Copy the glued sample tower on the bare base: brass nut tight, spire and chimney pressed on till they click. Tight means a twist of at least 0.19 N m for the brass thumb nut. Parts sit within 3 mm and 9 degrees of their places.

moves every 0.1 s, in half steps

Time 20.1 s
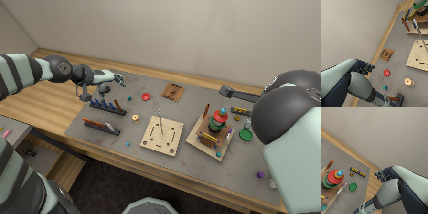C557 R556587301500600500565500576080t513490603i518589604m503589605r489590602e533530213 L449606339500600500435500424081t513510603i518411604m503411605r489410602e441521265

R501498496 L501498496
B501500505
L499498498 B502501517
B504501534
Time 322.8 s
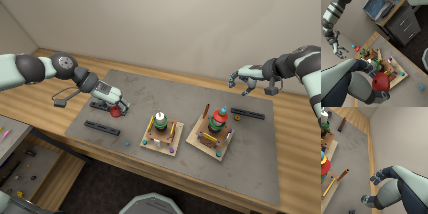C557 R566611339495600498441499581037t513515604i520565606m505565605r491534555e566558252 L456607320501600500402501518042t513491604i520437605m505437605r492464546e390532273

R570556505504494493500t500502500
R559566504505496495500t500507499i500496499m500496499r500500499
R546574500503496497500t500500501i500499500m501500500r501500500
R532584497503498497500t500498500m500499500r501500500
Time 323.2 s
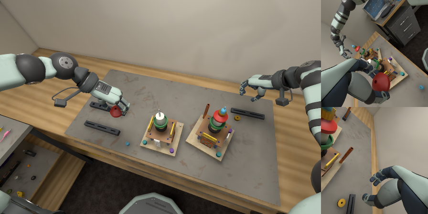C557 R579624341499600500438499578030t513520604i520562605m505562605r492534555e568569256 L456607320501600500402501518042t513491604i520437605m505437605r492464546e390532273

R519590495r500500501
R509592493t500498500
R502592493
R496590495500500500500
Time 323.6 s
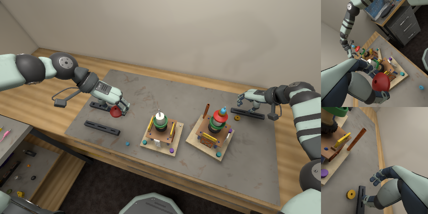C557 R582644340500600500438499578034t513516604i520563605m505562605r492534556e570579257 L456607320501600500402501518042t513491604i520437605m505437605r492464546e390532273

R497584497 Lt500487499
R499566496
R501544496
R501524496
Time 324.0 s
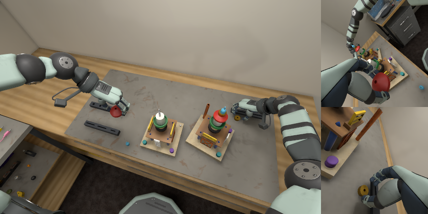C557 R582658340499600500438499578034t513516605i520563605m505562605r492534556e570588259 L456607320501600500402501518042t512491604i520437605m505437605r492464546e390532273

R499514496
hold
R498500499
hold
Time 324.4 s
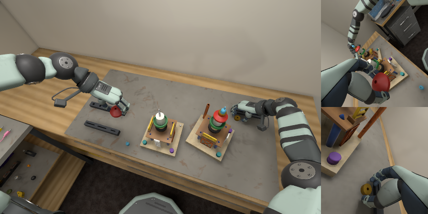C557 R582660340499600500438499578034t513516605i520563605m505562605r492534556e570590260 L456607320501600500402501518042t512491604i520437605m505437605r492464546e390532273

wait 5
R497496497
hold
hold
hold
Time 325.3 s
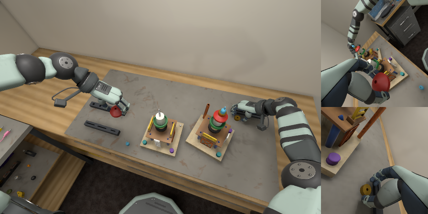C557 R582660340499600500438499578034t513516605i520563605m505562605r492534556e570590259 L456607320501600500402501518042t512491604i520437605m505437605r492464546e390532273

R498502494t500503500i500499500
R498506494t501507499i500497500m500498500r500500498
R498508494t500501500i501500500m501500500r500500499
R496508495t500504500i500498500m500498500
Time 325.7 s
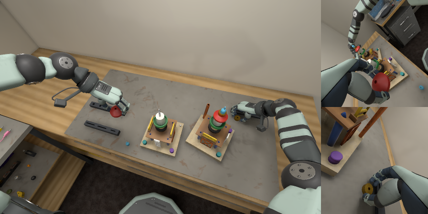C557 R582661339499600500438499578029t513519604i520561605m505561605r492534555e570590259 L456607320501600500402501518042t512491604i520437605m505437605r492464546e390532273

R496508495t500498500i501500500m500499500r500500501
R498506494i500499500
R499502496
hold
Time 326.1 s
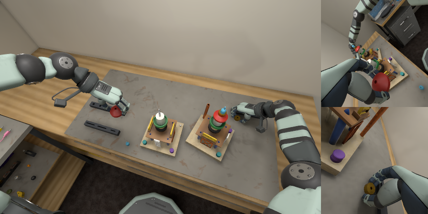C557 R582663339499600500438499578030t513518604i520560605m505560605r492534556e570591259 L456607320501600500402501518042t512491604i520437605m505437605r492464546e390532273

hold
hold
Ri500501500
R499500498
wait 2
